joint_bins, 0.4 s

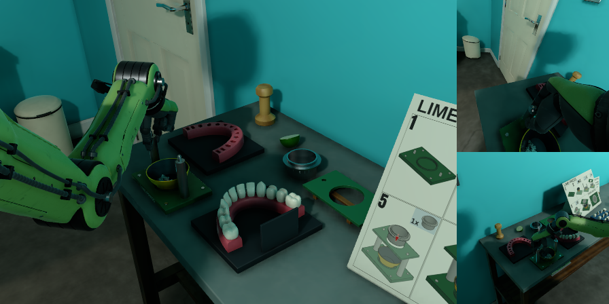R joints 37 -5 68 -66 13, 689 -91 85, 3 20 -98, 99 -13 0, 9, tips 15 29 124, 16 63 126, 6 45 62, -10 43 55. Torso joints 759. Base. Camera -162 -483 589, 83 22 -51, 22 -97 -7

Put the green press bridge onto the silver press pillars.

128 128 129 127 128 61 128 121 128 128 135 127 128 127 134 128 126 134 128 128 128 128
